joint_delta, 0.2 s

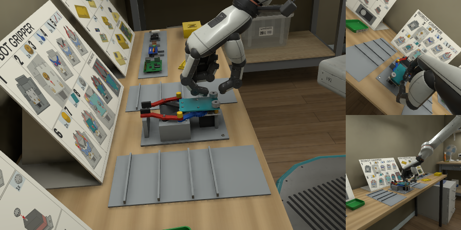R joints -2 0 130 -38 17 39, 582 12 866, 3 0 -100, 98 -19 3, 9, tips 24 45 155, 25 89 157, 9 62 106, -14 57 94, -30 55 85. Torso joints 411. Camera 914 695 1255, -28 -82 -50, -93 36 -9

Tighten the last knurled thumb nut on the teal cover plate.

R519499502644469329499t500500500i500500500m500500500r500500500l500500500
